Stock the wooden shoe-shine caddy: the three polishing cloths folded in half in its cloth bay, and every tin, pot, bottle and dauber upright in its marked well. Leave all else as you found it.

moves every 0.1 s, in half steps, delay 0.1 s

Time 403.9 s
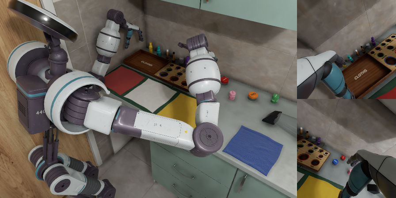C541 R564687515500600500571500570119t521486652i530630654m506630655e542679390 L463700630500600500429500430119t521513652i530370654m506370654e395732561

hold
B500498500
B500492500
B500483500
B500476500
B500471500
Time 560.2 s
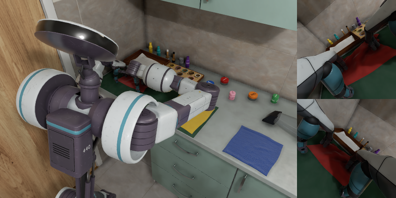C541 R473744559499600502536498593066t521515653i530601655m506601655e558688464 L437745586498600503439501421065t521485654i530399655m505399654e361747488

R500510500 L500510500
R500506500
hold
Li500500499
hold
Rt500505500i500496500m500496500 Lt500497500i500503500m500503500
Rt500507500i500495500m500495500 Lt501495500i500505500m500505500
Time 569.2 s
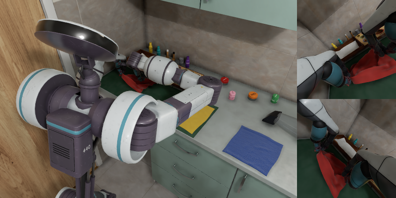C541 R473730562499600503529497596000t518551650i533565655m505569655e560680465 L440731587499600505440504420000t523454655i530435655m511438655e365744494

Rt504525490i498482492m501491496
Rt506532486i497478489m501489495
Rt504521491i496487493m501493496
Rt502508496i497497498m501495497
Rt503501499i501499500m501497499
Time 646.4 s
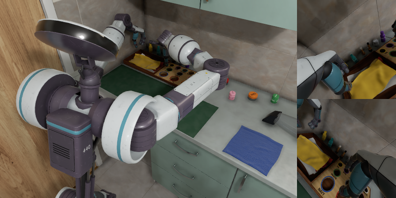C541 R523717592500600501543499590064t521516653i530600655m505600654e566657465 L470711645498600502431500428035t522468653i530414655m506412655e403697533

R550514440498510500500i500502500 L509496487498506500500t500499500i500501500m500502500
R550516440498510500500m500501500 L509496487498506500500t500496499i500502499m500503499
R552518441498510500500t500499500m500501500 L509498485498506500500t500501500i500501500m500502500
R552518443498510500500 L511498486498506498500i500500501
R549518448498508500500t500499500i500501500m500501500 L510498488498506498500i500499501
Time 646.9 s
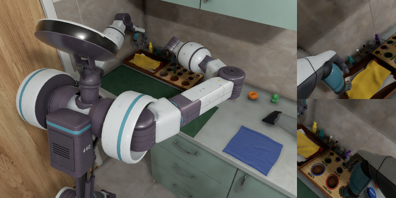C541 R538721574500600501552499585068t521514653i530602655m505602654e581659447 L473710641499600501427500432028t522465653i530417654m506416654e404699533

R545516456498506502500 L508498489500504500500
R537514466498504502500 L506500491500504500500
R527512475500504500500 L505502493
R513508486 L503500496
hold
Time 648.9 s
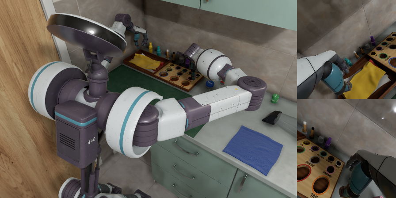C541 R569725563500600500564500577069t521514653i530603655m505603654e596661434 L475710638501600501424501435031t521468653i530416655m506416654e402714541

L432498483498494500500 B515500484
L434502483498494500500 B514500485
L440500484498494502500 B512500486
L448500486498496502500 B511500487
L458498488500496500500 B510500489
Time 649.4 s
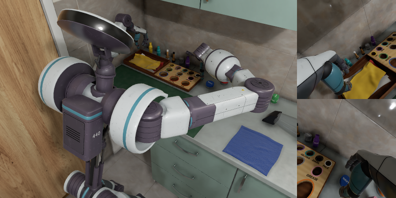C541 R582725561500600500568500573069t521514653i530603655m505603654e602661431 L475710638500600500424500435031t521468653i530416655m506416654e401719546

L465500491 B508500491
R500500500 L474500495 B505500494
L484500497 B503500496
hold
hold
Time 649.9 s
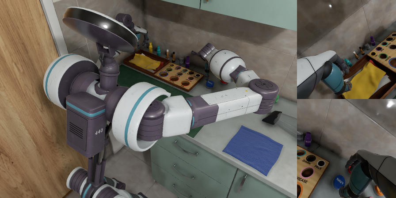C541 R588725560500600500570500571069t521514653i530603655m505603654e604660429 L475710638500600501423501436031t521468653i530416655m506416654e401720547

hold
hold
R500508500t500501500i500499500m500499500
R500516500i500498500
R498524500t500504500
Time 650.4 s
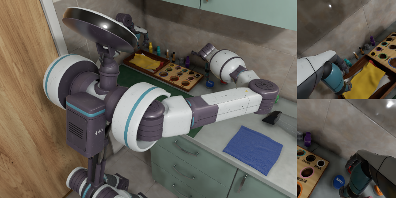C541 R588726560500600500570500571068t521514653i530603655m505602654e603661429 L475710638500600501423501436031t521468653i530416655m506416654e401720547

R498526500t500501500
R500528500500498500500
R500530500
R500532500
R500530500
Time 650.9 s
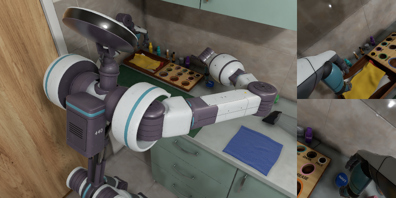C541 R588734560500600500570500572066t521515653i530601655m505602654e603665430 L475710638500600501423501436031t521468653i530416655m506416654e401720547

R500528500
R500530500
R500526500
R500520500
hold
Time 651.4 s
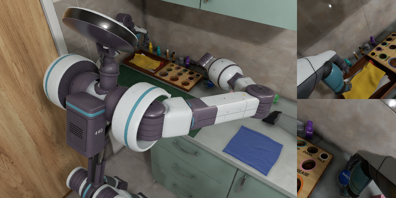C541 R588741560500600500570500572066t521515653i530601655m505602654e602668430 L475710638500600501423500436031t521468653i530416655m506416654e401720547

hold
hold
hold
Rt500502500i500498500m500498500
Rt500505500i500495500m500495500
hold
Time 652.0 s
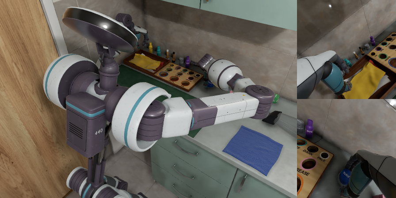C541 R588742560500600500570500572063t521517653i530599655m505600654e602668430 L475710638500600501423501436031t521468653i530416655m506416654e401720547

Rt500504500i500495500m500495500
Rt500504500i500495500m500495500
Ri500495500m500495500
Rt500503500i500495500m500495500
Rt500503500i500499500m500495500
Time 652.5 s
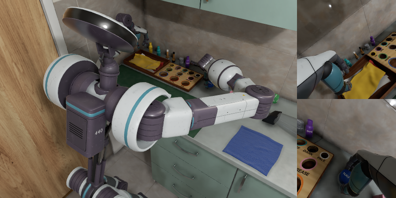C541 R588742560500600500570500572050t522522653i530592655m505592654e602668430 L475710638500600501423501436031t521468653i530416655m506416654e401720547

Rt500499500m500495500
Rm500495500
Rt500504500i500496500m501500500
Rt500510499i500493499m501500499
Rt501514498i500492499m500499499
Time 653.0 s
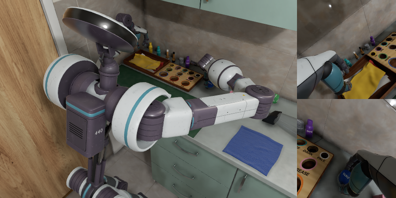C541 R588742560500600500570500572049t522521653i530591655m506589655e602668430 L475710638500600501423501436031t521468653i530416655m506416654e401720547

Rm500497499
Rt501513498i499491498m500495499
hold
hold
R500488500
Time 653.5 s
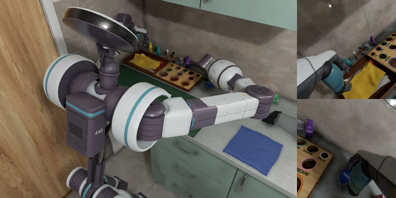C541 R588742560500600500570500572046t522523653i530591655m506589654e602668430 L475710638500600500423501436031t521468653i530416655m506416654e401720547

R498474500
R496466501
R487470504
R467474512
R445476520498498500500
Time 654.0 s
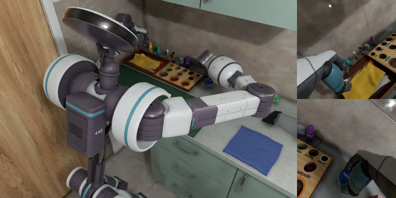C541 R585735561500600500570500572046t522523653i530591655m506589654e602666431 L475710638500600501423501436031t521468653i530416655m506416654e401720547

R432482528
R427488529500498500500
R429494529
R436496528500498500500
R437496529500496500500
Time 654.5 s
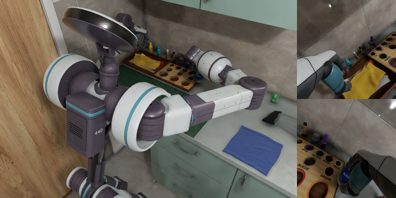C541 R568732568500600500568500573046t522523653i530591655m506589654e598665441 L475710638500600500423500436031t521468653i530416655m506416654e401720547

R436498528
R436498528500498500500
R436498528500498500500
R435498530500498500500
R435498530500498500500
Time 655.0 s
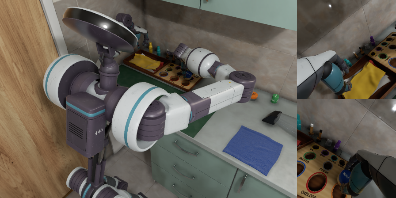C541 R549731576500600500567500575046t522523653i530591655m506589654e589666456 L475710638500600501423500436031t521468653i530416655m506416654e401720547

R435498530500498500500
R437498531
R437500531500498500500
R437500531502496500500
R435500532
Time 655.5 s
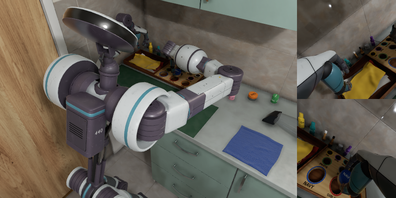C541 R531731585500600500565500576046t522523653i530591655m506589654e580667468 L475710638500600501423500436031t521468653i530416655m506416654e401720547

R432500534500498500500
R430502537
R432504538500498498500
R448506527
R469508514502498500500
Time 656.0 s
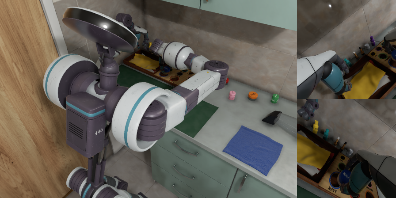C541 R514732594500600500564500577046t522523653i530590655m506589654e567668481 L475710638500600500423500436031t521468653i530416655m506416654e401720547

R489516506
R498522502
R500514500
R500504500
hold
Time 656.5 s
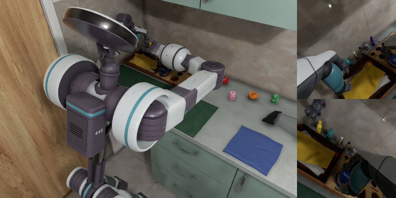C541 R513736595500600500563500577046t522523653i530590655m506589654e566670481 L475710638500600501423500436031t521468653i530416655m506416654e401720547

hold
R500502500
hold
R500504502
R498504502
R498506500
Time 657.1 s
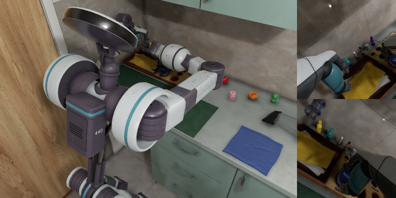C541 R513736595500600500563500577046t522523653i530590655m506589654e565670481 L475710638500600501423501436031t521468653i530416655m506416654e401720547

R500506500
R500506500
R500504500
R500504500
R500504500
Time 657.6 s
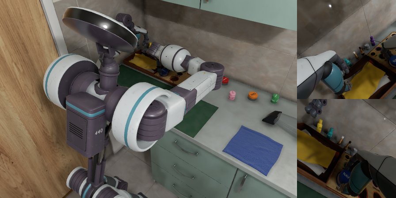C541 R512738595500600500563500577046t522523653i530590655m506589654e565671481 L475710638500600501423501436031t521468653i530416655m506416654e401720547

hold
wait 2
R500500500
R500502500
R500504500
R500506500
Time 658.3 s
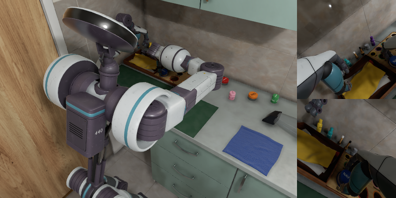C541 R512738595500600500563500577046t522523653i530590655m506589654e565671481 L475710638500600501423501436031t521468653i530416655m506416654e401720547

hold
R500504500
R500504500
R500504500
hold
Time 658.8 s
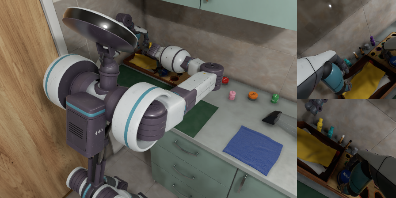C541 R512740595500600500563500577046t522523653i530590655m506589654e565672481 L475710638500600501423501436031t521468653i530416655m506416654e401720547

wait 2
R500502500
R500506500t501509499i500494499m500497499
Rt500503500i500498500m500499500
Rt500499500i500501500m500501500
hold
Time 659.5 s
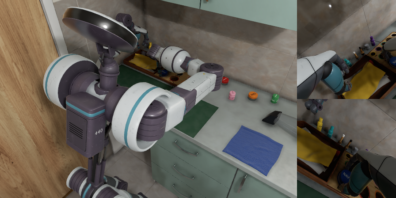C541 R512740595500600501563500577048t522522653i530591655m506589654e565672481 L475710638500600501423501436031t521468653i530416655m506416654e401720547

Rt500499500i500501500m500501500
Ri500501500m500501500
Rt500497500i500504500m500503500
Rt500493500i500508500m500508500
Rt500493500i500509500
Rt500494500i500508500
Rt500494500m500503500
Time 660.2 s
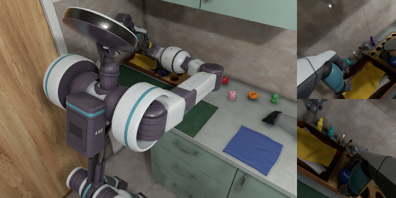C541 R512741595500600501563500577060t522518653i530600655m506597654e565672481 L475710638500600500423501436031t521468653i530416655m506416654e401720547

hold
Ri500499500
Rt500494500i500497500
hold
Rt499494500i500497500m501501500
hold
R498500498i500498500
R498486498t499494500
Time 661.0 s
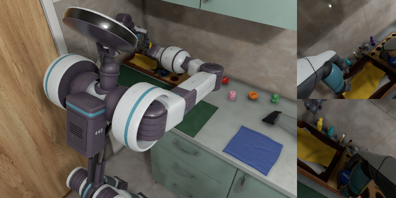C541 R513741595500600501563500577063t522517653i530599655m506600654e565672481 L475710638500600500423500436031t521468653i530416655m506416654e401720547

R498470498m499499500
R500460500t500497500
R502464498t500504500i500501500
R514470492498504500500t500505500
R531476488498510500500t500505500
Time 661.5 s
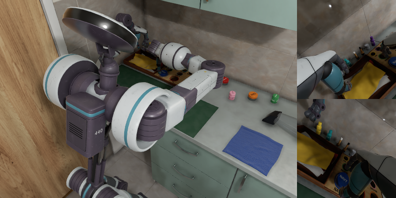C541 R513733595500600500564500577065t521513653i530598655m505599654e566668481 L475710638500600501423501436031t521468653i530416655m506416654e401720547

R551480479500516500500
R567482468500520500500
R582484463500524500500
R591486460500526500500e542500459
R595490459498528500500
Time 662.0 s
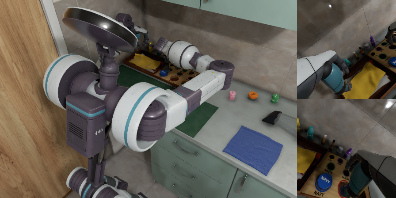C541 R533727586500600501578499563062t521517653i530599654m505599654e576665472 L475710638500600501423501436031t521468653i530416655m506416654e401720547

R595494461498528500500
R590496466498526500500
R583500471498524500500
R578500476498524500500
R577500478500524500500
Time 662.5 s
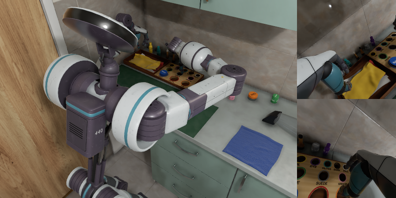C541 R556726577499600500591500542062t521517653i530599654m505599654e585665462 L475710638500600501423501436031t521468653i530416655m506416654e401720547

R579500481500522498500
R579502483498522498500
R578502484498522500500
R578502486500522500500
R580502487500522500500
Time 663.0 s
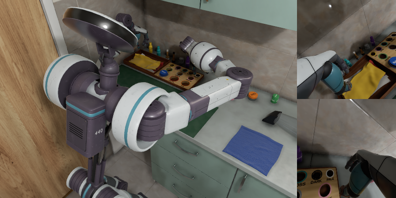C541 R575727572499600500597501524062t521517653i530599654m505599654e589664458 L475710638500600501423501436031t521468653i530416655m506416654e401720547

R582502489500522498500
R583504492500522498500
R581506491500522498500
R579506493500522500500
R576506496500520500500e495508503
